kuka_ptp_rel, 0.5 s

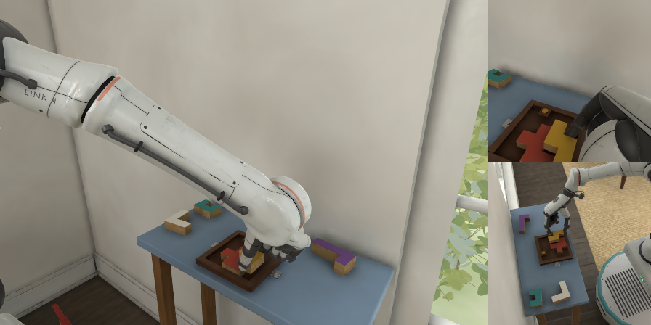R joints 52 15 112 39 65 -88, 515 -254 59, 7 45 -89, 99 -13 1, 31, tips 21 31 176, 21 104 178, 9 63 94, -14 59 84, -31 58 76. Torso joints 372. Camera -11 -526 485, 83 47 -32, 49 -87 -1

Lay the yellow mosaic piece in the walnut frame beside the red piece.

PTP_REL {A1 -0.18, A2 0.81, A3 0.90, A4 1.15, A5 -1.21, A6 -0.99}
GRIP(15.9)
